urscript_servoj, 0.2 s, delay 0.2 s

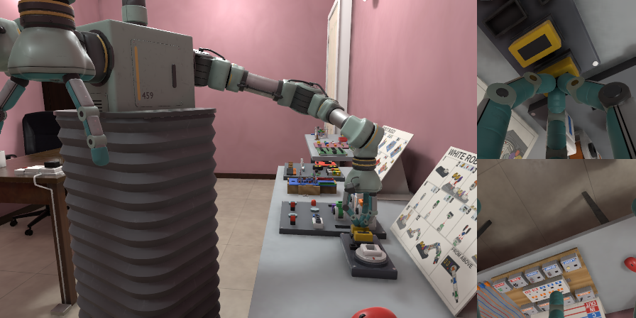R joints 101 80 -85 130 -123 126 126, 328 -381 349, 0 0 -100, 49 87 0, 142, tips 0 -82 147, 71 41 147, -71 41 147. L joints 71 40 -94 74 103 -84 86, 553 294 72, 0 0 -100, -90 -43 0, 4, tips 0 10 147, 8 -5 146, -8 -5 147. Torso joints 423. Base. Camera 763 -602 413, -56 81 -18, 82 57 -2
servoj([1.7626, 1.3992, -1.4813, 2.2612, -2.1407, 2.1978, 2.1915]) # right
rq_move(0) # right
set_thumb([0.000, -0.082, 0.147]) # right
set_index([0.071, 0.041, 0.147]) # right
set_middle([-0.071, 0.041, 0.147]) # right
servoj([1.2345, 0.6904, -1.6358, 1.2937, 1.8038, -1.4599, 1.5054]) # left
rq_move(249) # left
set_thumb([0.000, 0.010, 0.147]) # left
set_index([0.008, -0.005, 0.146]) # left
set_middle([-0.008, -0.005, 0.147]) # left
set_torso([0.423])
set_base([0.000, 0.000, 0.0000])

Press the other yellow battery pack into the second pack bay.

servoj([1.7608, 1.3912, -1.4832, 2.2532, -2.1422, 2.1976, 2.1914]) # right
servoj([1.2082, 0.6737, -1.6322, 1.2541, 1.7889, -1.4366, 1.4770]) # left
rq_move(248) # left
set_middle([-0.009, -0.005, 0.147]) # left
set_base([0.000, 0.000, 0.0002])
